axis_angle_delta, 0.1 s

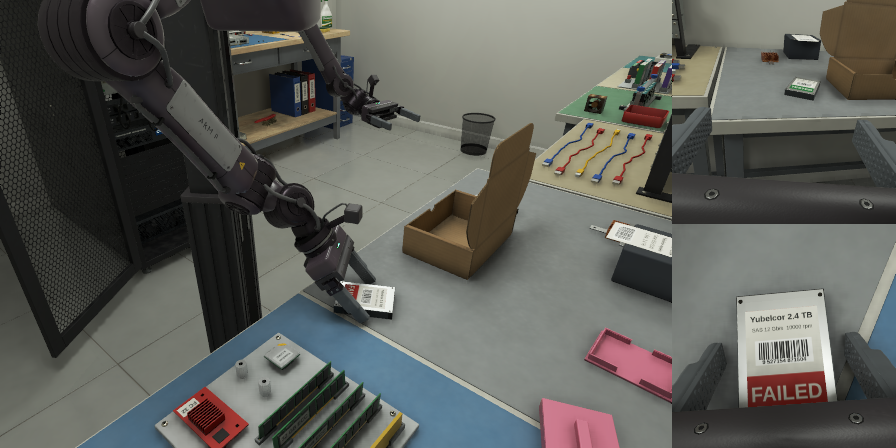R 252 -327 17, 62 -5 -79, -9 -100 -1, 92. L 334 362 116, 70 -71 -7, -71 -70 -1, 110. Base. Camera 258 -950 520, -8 86 -50, 100 9 0

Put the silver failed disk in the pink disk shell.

right position: 0.0 0.0 0.0; rotation: 0.48 -0.86 -0.17 0.1; gripper: 6.3
left position: 0.0 0.0 0.0
base: 0.0 0.0 0.0
